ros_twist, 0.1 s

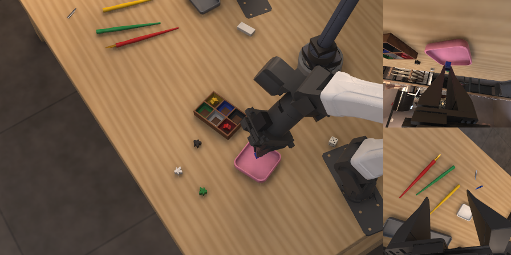R 353 -317 130, 43 4 -90, 75 -57 33, 75. L 221 163 45, 65 -1 -76, 1 100 -1, 9. Camera 487 707 1250, -11 -47 -87, -93 35 -7

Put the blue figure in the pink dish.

right_twist: {linear: {x: 0.000, y: 0.000, z: 0.000}, angular: {x: 0.00, y: 0.00, z: 0.00}}
right_gripper: {position: 0.075}
left_twist: {linear: {x: 0.005, y: 0.008, z: -0.062}, angular: {x: -0.02, y: -0.01, z: 0.06}}
left_gripper: {position: 0.000}
